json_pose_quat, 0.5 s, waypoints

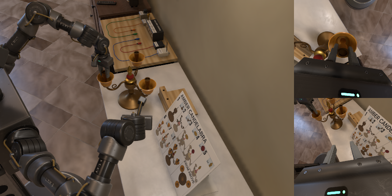R 479 -375 376, 46 59 -67, 79 -62 0, 44. L 564 84 238, 0 0 -100, -38 92 0, 31. Base. Camera 110 -967 1215, 40 57 -72, 82 -58 -1
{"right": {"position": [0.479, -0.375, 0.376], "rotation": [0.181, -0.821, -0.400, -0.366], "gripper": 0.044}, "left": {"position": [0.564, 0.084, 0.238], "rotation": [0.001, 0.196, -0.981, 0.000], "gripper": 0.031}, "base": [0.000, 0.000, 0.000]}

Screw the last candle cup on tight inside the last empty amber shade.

{"right": {"position": [0.480, -0.376, 0.376]}, "left": {"rotation": [0.001, 0.583, -0.812, 0.000], "gripper": 0.046}}
